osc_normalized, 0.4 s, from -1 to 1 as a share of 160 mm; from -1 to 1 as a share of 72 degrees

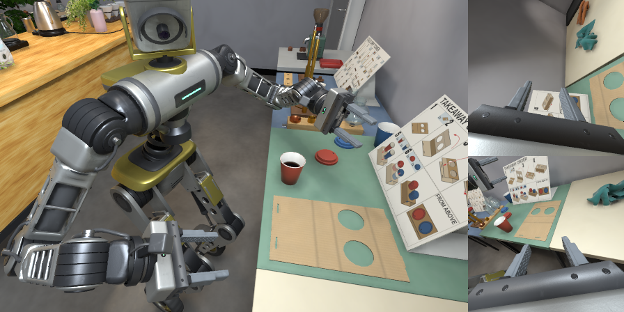R 349 -257 186, 53 70 -48, 74 -66 -14, 62. L 509 136 284, 86 -50 -11, -16 -7 -98, 55. Base. Camera 504 -451 612, -40 67 -62, 86 51 0

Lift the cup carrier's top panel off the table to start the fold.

[0.159, 0.247, -0.178, -0.027, -0.013, 0.178, -0.13, 0.052, 0.063, -0.056, 0.357, -0.470, -0.029, -0.01, 0.000, 0.000, 0.000]
